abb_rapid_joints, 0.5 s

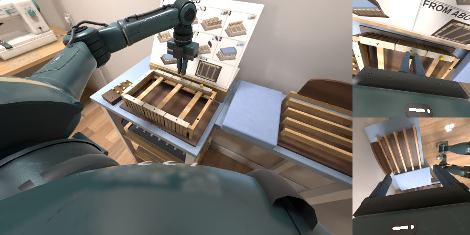R joints 134 25 -131 58 132 -97 -69, 548 -258 350, 0 0 -100, -100 0 0, 110. L joints 83 43 -75 75 82 -98 31, 553 292 123, -1 0 -100, 1 -100 0, 10. Torso joints 364. Base. Head 31 52. Camera 94 39 466, 53 32 -78, 52 -85 0
T_ROB_R: MoveAbsJ [133.9,25.3,-131.2,58.0,131.8,-96.9,-69.5], vmax, fine, tool0;
T_ROB_R: g_MoveTo 110.0;
T_ROB_L: MoveAbsJ [82.5,43.0,-75.3,74.8,82.5,-98.0,30.9], vmax, fine, tool0;
T_ROB_L: g_MoveTo 10.3;
Set_torso [364.4];
Set_base [0.0,0.0,0.0];
Set_head [31.4,51.6];

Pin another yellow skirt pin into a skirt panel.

T_ROB_L: MoveAbsJ [81.8,43.2,-75.4,75.0,82.2,-97.4,30.9], vmax, fine, tool0;
T_ROB_L: g_MoveTo 0.4;
Set_base [0.1,-0.1,0.0];
